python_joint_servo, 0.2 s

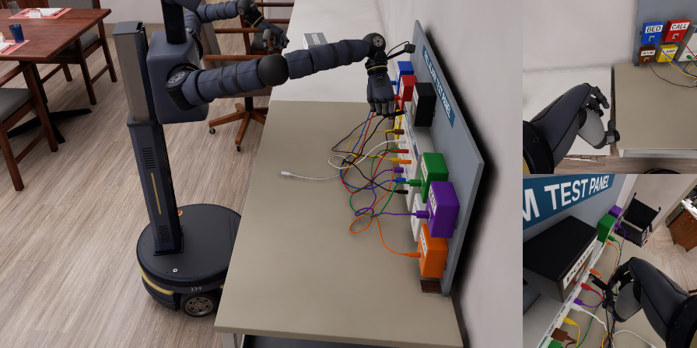R joints 114 31 -116 47 -105 99 -64, 680 -448 252, 23 -6 -97, -25 -97 0, 0, tips 17 36 107, 19 51 108, 7 45 62, -10 43 56, -22 42 51. L joints 105 88 -85 132 90 -60 62, 437 251 224, 4 -50 -87, -100 -7 0, 13, tips 17 -27 107, 17 -67 107, 6 -43 74, -10 -40 66, -21 -39 59. Torso joints 595. Base. Camera 173 -1664 941, 7 82 -57, 99 -12 -4
right.servo_j([1.986, 0.541, -2.027, 0.820, -1.840, 1.726, -1.110])
right.gripper.move(0.000)
right.move_thumb(0.017, 0.036, 0.107)
right.move_index(0.019, 0.051, 0.108)
right.move_middle(0.007, 0.045, 0.062)
right.move_ring(-0.010, 0.043, 0.056)
right.move_little(-0.022, 0.042, 0.051)
left.servo_j([1.833, 1.531, -1.491, 2.299, 1.571, -1.043, 1.088])
left.gripper.move(0.013)
left.move_thumb(0.017, -0.027, 0.107)
left.move_index(0.017, -0.067, 0.107)
left.move_middle(0.006, -0.043, 0.074)
left.move_ring(-0.010, -0.040, 0.066)
left.move_little(-0.021, -0.039, 0.059)
torso.move(0.595)
base.move(0.000, 0.000, 0.000)

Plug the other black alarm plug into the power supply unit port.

right.servo_j([1.982, 0.534, -2.026, 0.806, -1.840, 1.724, -1.116])
right.gripper.move(0.001)
right.move_thumb(0.018, 0.042, 0.103)
right.move_index(0.021, 0.045, 0.104)
right.move_ring(-0.010, 0.043, 0.055)
right.move_little(-0.021, 0.042, 0.051)
left.move_little(-0.021, -0.038, 0.059)
